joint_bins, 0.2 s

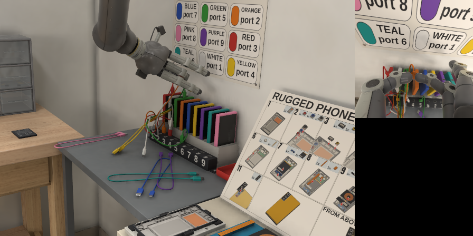R joints 45 64 52 109 48 -65 46, 785 -126 233, 80 -32 -51, -34 -94 7, 4, tips 0 -15 158, 30 95 176, 0 12 160, -30 94 176. Torso joints 915. Base. Camera -263 -810 473, 80 53 -29, 56 -83 4

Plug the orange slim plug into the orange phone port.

124 134 125 114 124 135 124 0 128 128 128 128 128 128 128 128 128 128 128 128 128 128 128 128
